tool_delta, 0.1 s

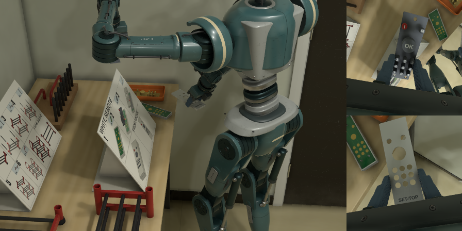R 87 1203 1850, -33 86 39, 76 0 65, 51. L -226 931 1761, 0 100 0, 97 0 26, 35. Base. Camera 1272, 0 57 82, 100 0 0

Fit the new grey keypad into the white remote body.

R500500500500500500491 L519551513500500488497
